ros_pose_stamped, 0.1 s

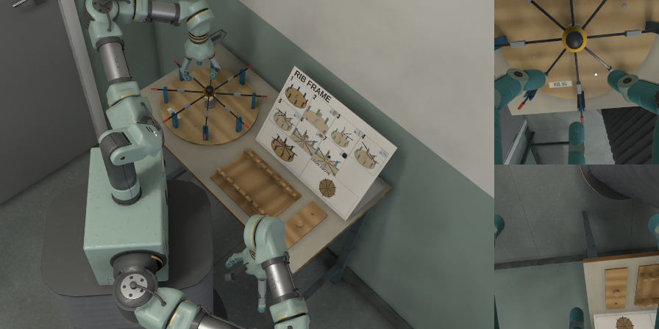R 327 -132 226, 0 0 -100, 0 100 0, 142, tips 0 -82 147, 71 41 147, -71 41 147. L 212 597 206, 0 0 -100, 88 -47 0, 69, tips 0 42 147, 37 -21 146, -37 -21 146. Base. Camera 189 -698 1592, 9 55 -83, 100 -9 4
right_pose: {position: {x: 0.3268, y: -0.1317, z: 0.2257}, orientation: {x: -0.001, y: -1.000, z: 0.001, w: 0.001}}
right_gripper: {position: 0.1421}
right_thumb: {thumb_x: 0.0000, thumb_y: -0.0818, thumb_z: 0.1467}
right_index: {index_x: 0.0707, index_y: 0.0408, index_z: 0.1467}
right_middle: {middle_x: -0.0707, middle_y: 0.0408, middle_z: 0.1467}
left_pose: {position: {x: 0.2121, y: 0.5966, z: 0.2057}, orientation: {x: 0.858, y: 0.513, z: 0.002, w: 0.001}}
left_gripper: {position: 0.0693}
left_thumb: {thumb_x: 0.0000, thumb_y: 0.0425, thumb_z: 0.1469}
left_index: {index_x: 0.0371, index_y: -0.0211, index_z: 0.1463}
left_middle: {middle_x: -0.0370, middle_y: -0.0214, middle_z: 0.1463}
base: {forward: 0.0000, left: 0.0000, turn_left: 0.000}

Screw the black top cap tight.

right_pose: {position: {x: 0.3270, y: -0.1315, z: 0.2255}, orientation: {x: -0.001, y: -1.000, z: 0.001, w: 0.000}}
left_pose: {position: {x: 0.2013, y: 0.5891, z: 0.2185}, orientation: {x: 0.834, y: 0.552, z: 0.001, w: 0.001}}
left_gripper: {position: 0.0697}
left_thumb: {thumb_x: 0.0000, thumb_y: 0.0420, thumb_z: 0.1468}
left_index: {index_x: 0.0365, index_y: -0.0209, index_z: 0.1462}
left_middle: {middle_x: -0.0364, middle_y: -0.0212, middle_z: 0.1463}
base: {forward: 0.0000, left: -0.0001, turn_left: 0.000}
